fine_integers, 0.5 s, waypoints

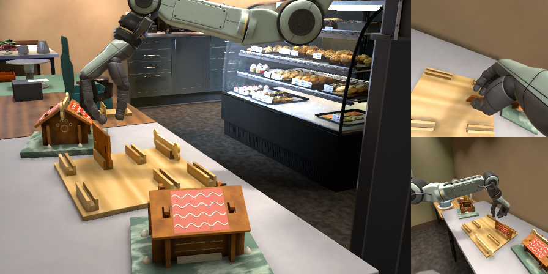R 630 -230 146, -9 19 -98, 93 -32 -15, 18, tips 19 37 149, 31 74 150, 9 74 150, -13 48 80. Camera 898 668 371, -47 -83 -29, -87 49 1
63000,-23047,14611,-23952,-16897,-496,1820,1940,3713,14876,3081,7444,15024,850,7443,15012,-1338,4836,7971

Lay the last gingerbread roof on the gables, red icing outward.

63755,-29164,12718,-22439,-21913,-23,1824,1956,3707,14874,3079,7450,15023,848,7448,15009,-1341,4835,7982
